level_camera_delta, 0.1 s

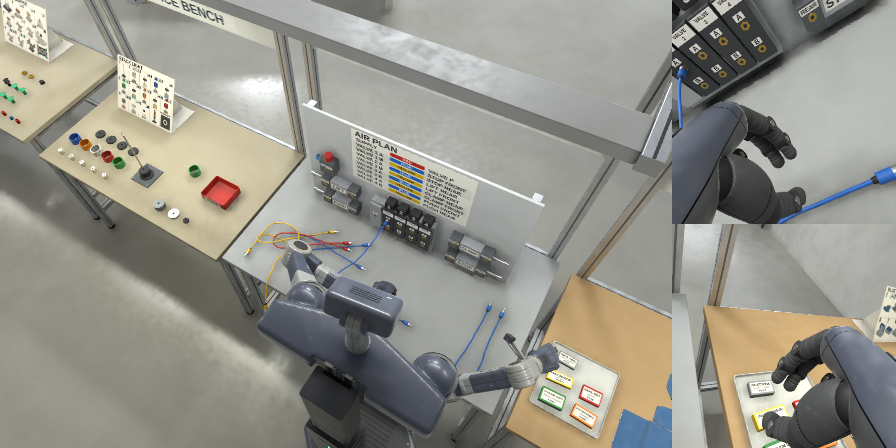R 567 1647 535, 11 94 31, 92 -21 33, 27, tips 15 26 125, 23 68 125, 6 68 125, -10 40 66, -21 39 60. L 100 1795 799, 11 99 -2, -45 3 -89, 27, tips 15 -26 125, 23 -68 125, 6 -68 126, -10 -40 66, -22 -39 60. Base. Camera 2748, -5 84 54, 100 6 0

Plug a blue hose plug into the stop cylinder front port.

R500500500500500500499t500499500i500500500m500500500r500500500l500500500 L530520477498510498501t500500500i500500500m500500500r500500500l500500500 B500500500
